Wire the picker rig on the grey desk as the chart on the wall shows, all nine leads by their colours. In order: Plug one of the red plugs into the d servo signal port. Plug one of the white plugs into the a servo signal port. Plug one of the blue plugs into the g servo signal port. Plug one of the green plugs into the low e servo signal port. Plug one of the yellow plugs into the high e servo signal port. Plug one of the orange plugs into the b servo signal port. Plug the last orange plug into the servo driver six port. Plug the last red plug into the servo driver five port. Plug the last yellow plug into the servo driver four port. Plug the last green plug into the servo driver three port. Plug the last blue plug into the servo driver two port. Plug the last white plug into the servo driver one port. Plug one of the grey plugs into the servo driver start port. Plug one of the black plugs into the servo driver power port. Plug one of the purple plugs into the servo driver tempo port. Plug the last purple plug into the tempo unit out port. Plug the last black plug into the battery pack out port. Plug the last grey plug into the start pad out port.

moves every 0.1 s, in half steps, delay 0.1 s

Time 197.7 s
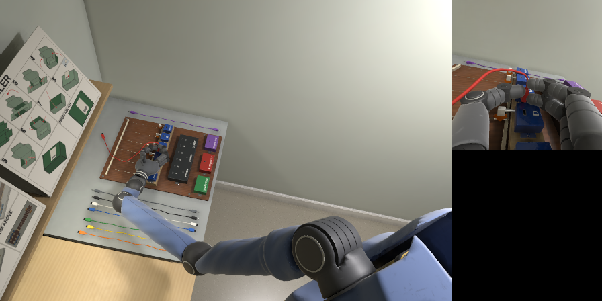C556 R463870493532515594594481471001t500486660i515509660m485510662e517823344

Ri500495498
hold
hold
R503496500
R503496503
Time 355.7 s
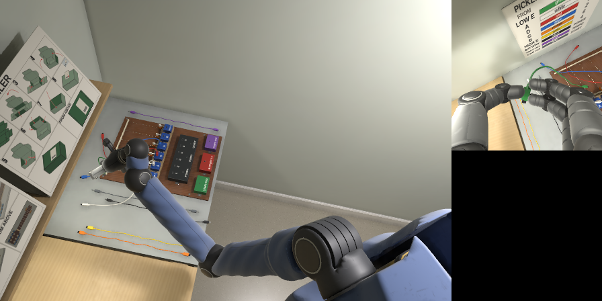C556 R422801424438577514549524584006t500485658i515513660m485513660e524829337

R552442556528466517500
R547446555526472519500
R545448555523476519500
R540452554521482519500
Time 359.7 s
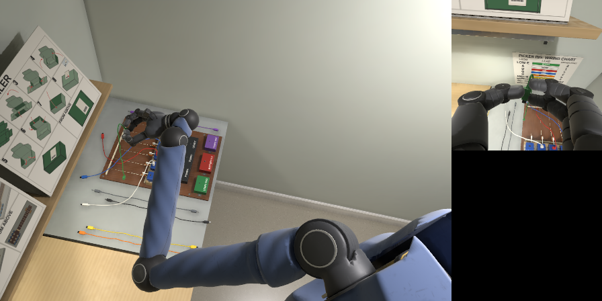C556 R440778450413547512514500599005t500485658i515512660m485513660e478793324

hold
hold
hold
hold
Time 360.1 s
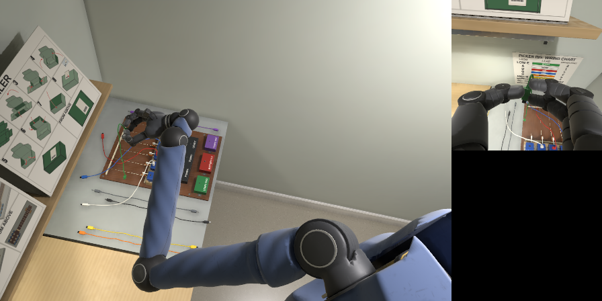C556 R440778450413547512514500599005t500485658i515512660m485513660e478793324

hold
hold
hold
hold
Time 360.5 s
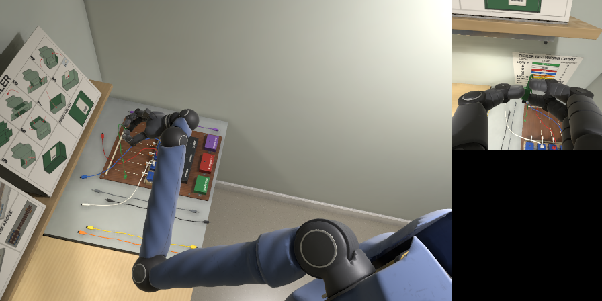C556 R440778450413547512514500599005t500485658i515512660m485513660e478793324

hold
hold
hold
hold
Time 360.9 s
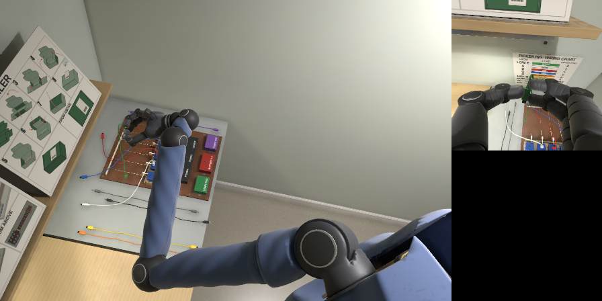C556 R440778450413547512514500599005t500485658i515512660m485513660e478793324

hold
hold
hold
hold
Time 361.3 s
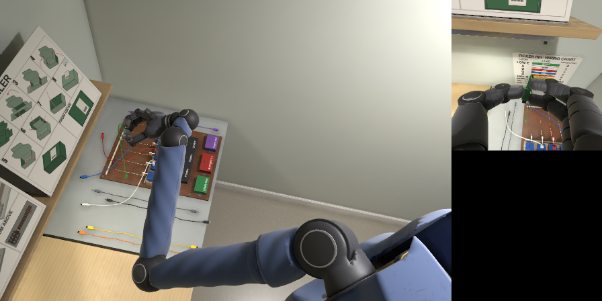C556 R440778450413547512514500599005t500485658i515512660m485513660e478793324

hold
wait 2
R504496496505502494500
R501496493511506485500e539546493
R500496489513510482500
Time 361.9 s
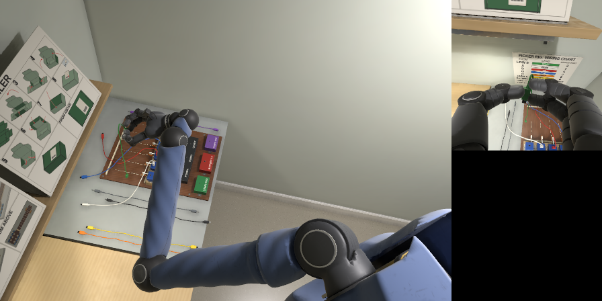C556 R440778449414550514515498599005t500485658i515512660m485513660e483798323

R500494489515512484500
R500496489515512484500
R498494490515510487500
R498498490511510491500
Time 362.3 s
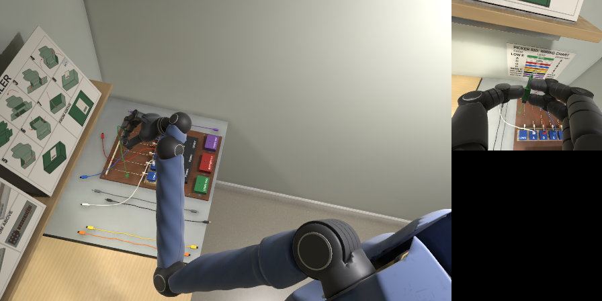C556 R440778447424559527522485596005t500485658i515512660m485513660e502816327

R497498489510510495500
R498498487508510497500
R497496486508510497500
R497496489507512495500
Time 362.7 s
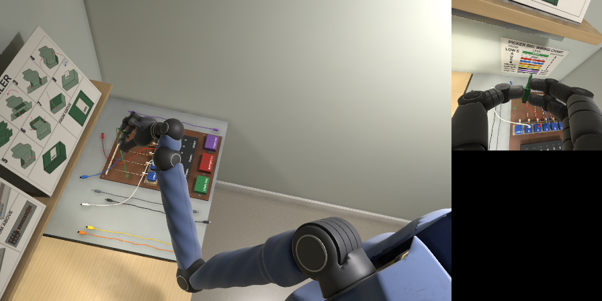C556 R438778445429561536528477593005t500485658i515512660m485513660e519827334

R498496490507510495500
R500496492508510497500
R495498487507510501500
R494500483505512507500
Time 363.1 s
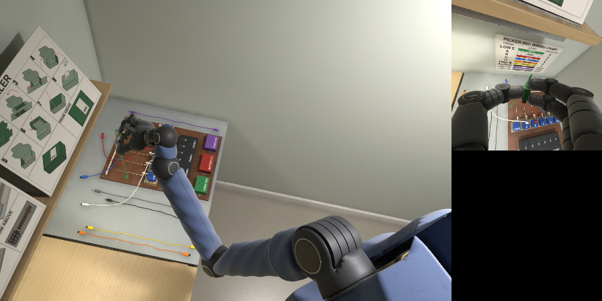C556 R437778444435561544534472590005t500485658i515512660m485513660e537832349

R489498479503512511500
R489498479505512513500
R491496481505514513500e563500556
R492498482502514513500e576486589
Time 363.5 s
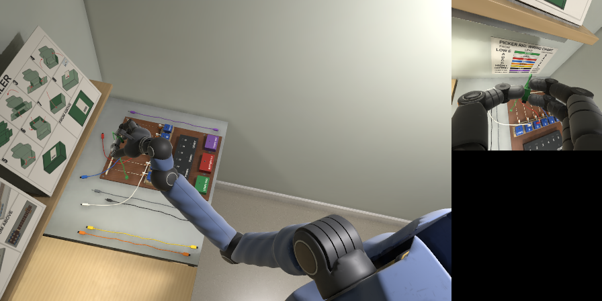C556 R434779440436555554546471584005t500485658i515512660m485513660e558834367

R486502476502514521500e554494545
R472506460503512538500e523528442
R461508448502508545500e513552374
R460504449499500543500e524548380
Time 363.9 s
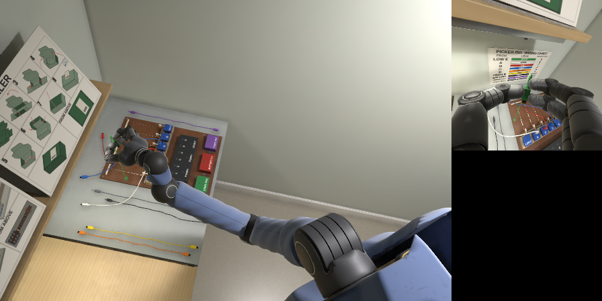C556 R429781434432541561559480579005t500485658i515512660m485513660e568835368

R467502459499492537500e534534407
R472506466499488534500e538526429
R469506469497480533500e542516460
R465508467496472531500e548506495
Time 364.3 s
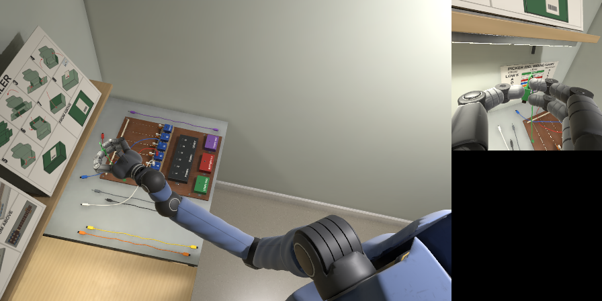C556 R421782426421524557558497581005t500485658i515512660m485513660e575841353

R462510465495464528500
R455508461497454521500
R450506460496448513500
R455506466501448501500
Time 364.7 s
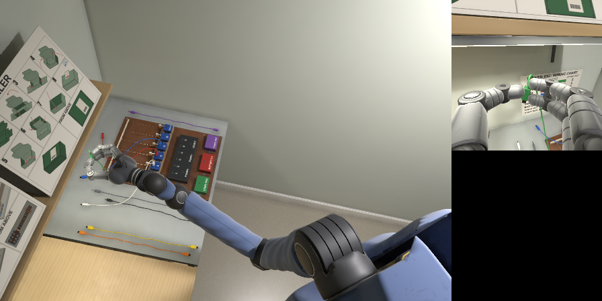C556 R411783418406510534534508594005t500485658i515512660m485513660e581838363

R464502475507454493500
R477498484508466488500
R487496488508476488500
R494496492507486490500
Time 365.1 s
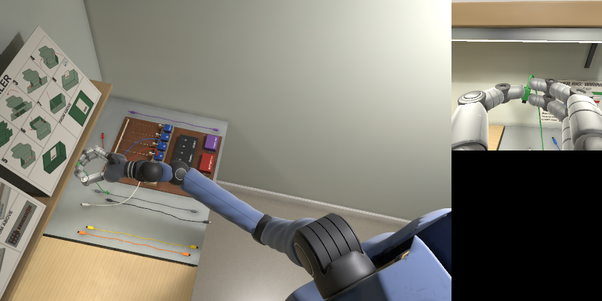C556 R403784412401514508508503600005t500485658i515512660m485513660e580830383

R498494496504492493500e493476543
R500496497
hold
R503498500500498500500
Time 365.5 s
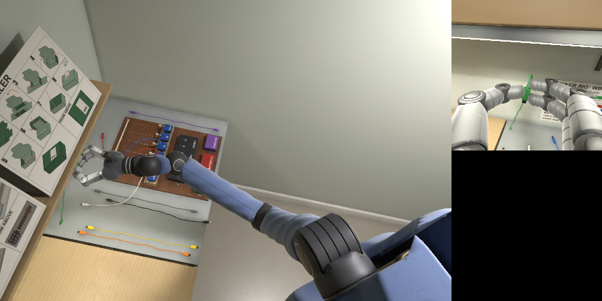C556 R402784411402518503503501600005t500485658i515512660m485513660e580827388

hold
hold
hold
hold
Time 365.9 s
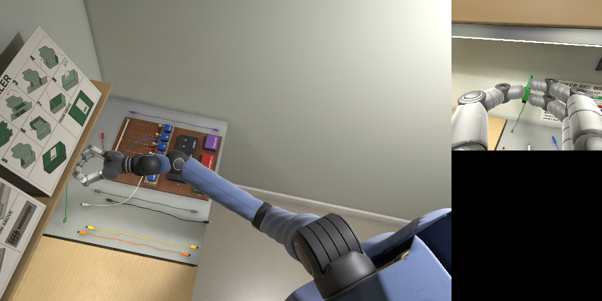C556 R402784411402518502503501600005t500485658i515512660m485513660e580827389

hold
hold
hold
hold
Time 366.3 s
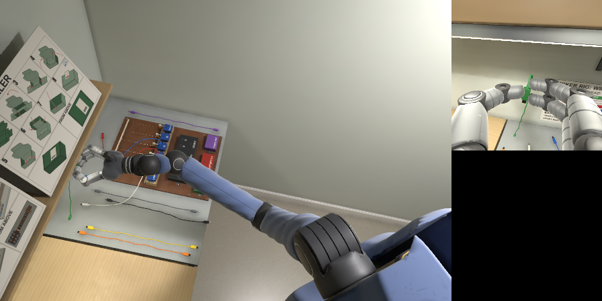C556 R402784411402518502503501600005t500485658i515512660m485513660e580827389

hold
hold
hold
hold
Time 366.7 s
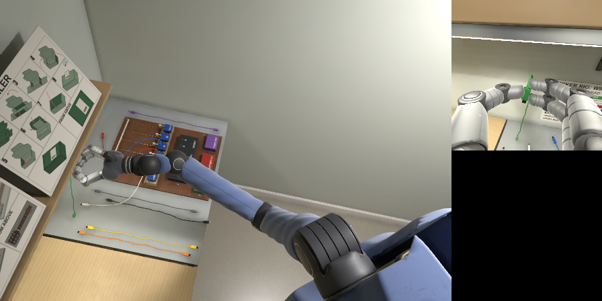C556 R402784411402518502503501600005t500485658i515512660m485513660e580827389

hold
hold
hold
hold
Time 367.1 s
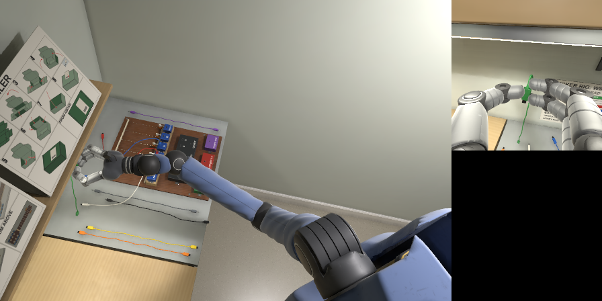C556 R402784411402518502503501600005t500485658i515512660m485513660e580827389

hold
hold
hold
hold
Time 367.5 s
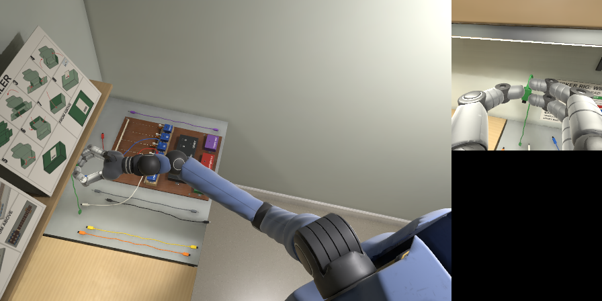C556 R402784411402518502503501600005t500485658i515512660m485513660e580827389

hold
hold
hold
hold
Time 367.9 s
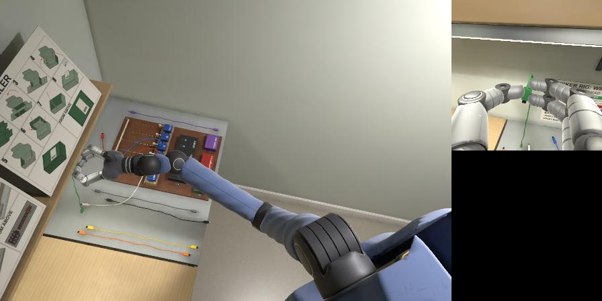C556 R402784411402518502503501600005t500485658i515512660m485513660e580827389

hold
hold
hold
hold
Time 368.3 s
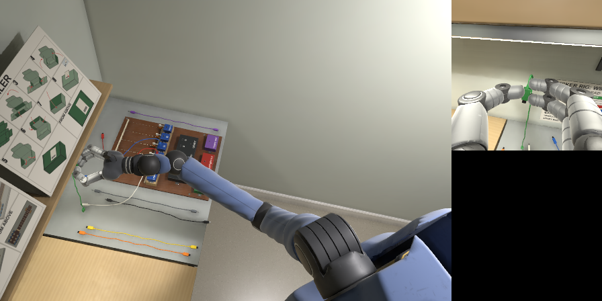C556 R402784411402518502503501600005t500485658i515512660m485513660e580827389

hold
hold
hold
hold
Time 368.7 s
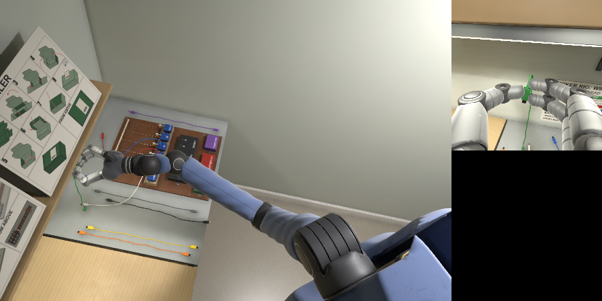C556 R402784411402518502503501600005t500485658i515512660m485513660e580827389

hold
hold
hold
hold
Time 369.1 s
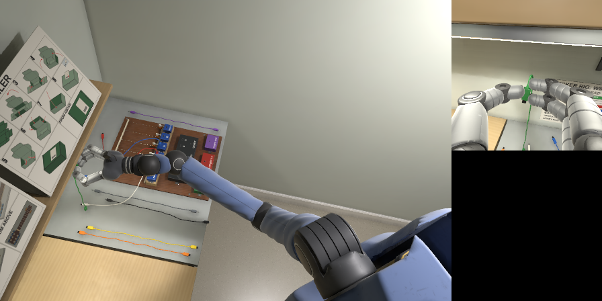C556 R402784411402518502503501600005t500485658i515512660m485513660e580827389

hold
hold
hold
hold
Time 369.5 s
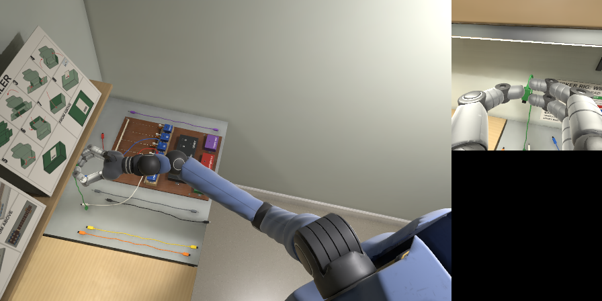C556 R402784411402518502503501600005t500485658i515512660m485513660e580827389

hold
hold
hold
hold
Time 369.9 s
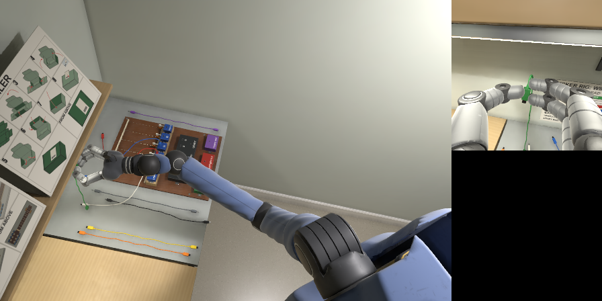C556 R402784411402518502503501600005t500485658i515512660m485513660e580827389

hold
hold
hold
hold
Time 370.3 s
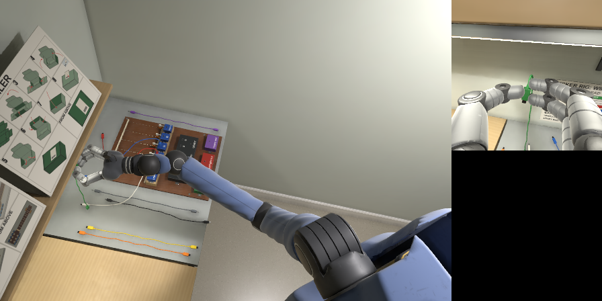C556 R402784411402518502503501600005t500485658i515512660m485513660e580827389

hold
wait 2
R504500498
R504504498
R503508500
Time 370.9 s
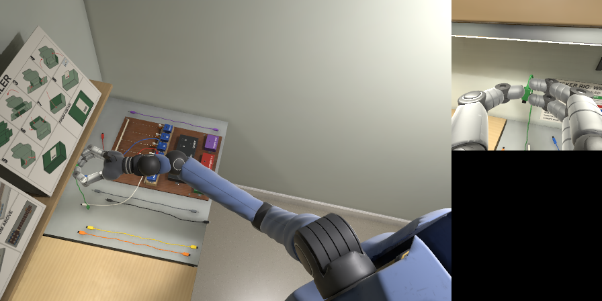C556 R402785411402518502503501600005t500485658i515512660m485513660e580827388

R504510501
R507510501
R507508501
R506506503
